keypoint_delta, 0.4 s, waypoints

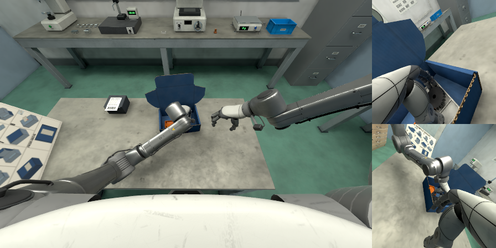R 184 520 334, 0 100 1, -90 0 43, 69, tips 12 8 134, 26 94 136, 7 93 135, -11 44 71. L 0 650 465, 0 100 0, -31 0 -95, 69, tips 12 -7 134, 26 -94 135, 7 -91 135, -11 -44 69. Base. Head 0 56. Camera 676, 0 83 56, 100 0 0

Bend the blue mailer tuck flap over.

R500500500504500498496500502t500500500i500500500m500500500r500500500 L500488500506500517494500483t501483499i499509501m499507499r500500500 B500500500
